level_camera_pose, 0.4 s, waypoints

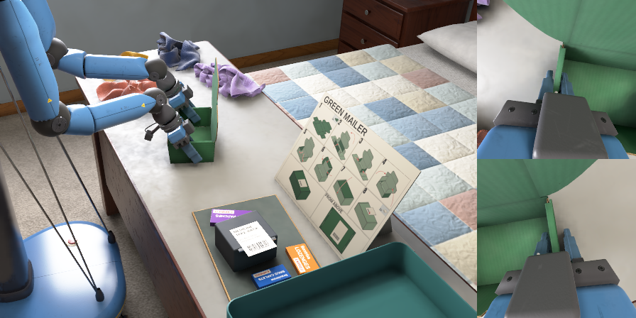R -124 995 1462, 52 85 -1, 8 -6 -99, 30. L -140 980 1675, 53 84 14, 8 12 -99, 16. Base. Camera 1022, 0 57 82, 100 -1 0
R469749615552585499508494401030 L465745669553584514508512401016 B500500500

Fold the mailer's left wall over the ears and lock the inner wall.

L465745669553584514508512401012
